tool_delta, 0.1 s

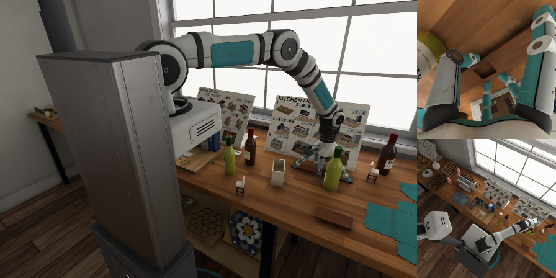R 467 599 833, 0 100 0, 57 0 82, 52, tips 0 -33 147, 103 -34 137, 19 28 147, -20 28 146, -107 -35 134. Base. Camera 614, -3 45 89, 100 6 0

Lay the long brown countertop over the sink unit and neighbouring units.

R500500496500500500485t500505499i499501501m499495499r501497499l500500500 B500500500
